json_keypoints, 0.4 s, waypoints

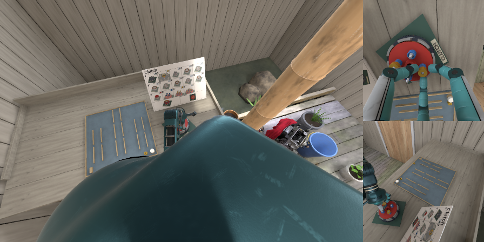R 311 -339 94, 0 0 -100, -27 96 0, 25, tips 0 -21 152, 18 10 152, -18 10 152. Base. Head -53 63. Camera 68 -50 885, 28 -36 -89, -79 -61 0
{"arm": {"points": [311.3, -339.1, 214.0, 316.8, -360.3, 93.9, 304.6, -317.2, 94.1], "thumb": [0.0, -20.9, 152.3], "index": [17.8, 10.3, 152.1], "middle": [-17.8, 10.3, 152.1]}, "base": [0.0, 0.0, 0.000], "head": [-0.918, 1.097]}

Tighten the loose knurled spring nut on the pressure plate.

{"arm": {"points": [310.9, -339.0, 213.7, 318.8, -360.4, 93.8, 303.0, -318.6, 93.6], "thumb": [0.0, -21.1, 152.3], "index": [17.4, 9.9, 152.1], "middle": [-18.8, 10.3, 152.2]}, "base": [0.1, 0.0, 0.001], "head": [-0.916, 1.097]}
